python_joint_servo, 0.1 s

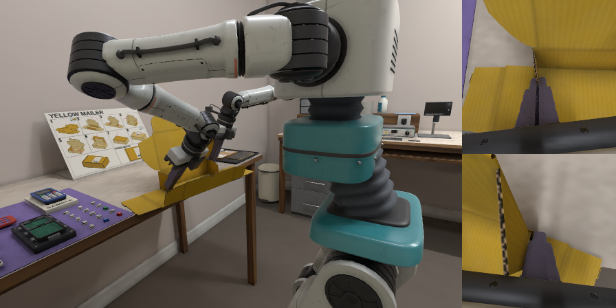R joints 80 32 -94 105 -118 70 -102, 509 -71 45, 35 15 -93, 3 -99 -15, 0. L joints 88 36 -118 120 -149 73 -74, 503 145 30, 65 3 -76, 4 -100 -1, 2. Torso joints 345. Base. Camera -99 616 300, 58 -78 -23, -81 -59 -4
right.servo_j([1.398, 0.557, -1.637, 1.830, -2.067, 1.221, -1.788])
right.gripper.move(0.000)
left.servo_j([1.542, 0.629, -2.057, 2.102, -2.605, 1.269, -1.287])
left.gripper.move(0.002)
torso.move(0.345)
base.move(0.000, 0.000, 0.000)

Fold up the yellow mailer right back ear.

right.servo_j([1.426, 0.387, -1.653, 1.694, -2.040, 1.291, -1.807])
left.servo_j([1.540, 0.635, -2.060, 2.088, -2.573, 1.230, -1.313])
left.gripper.move(0.000)
base.move(0.000, 0.000, -0.001)
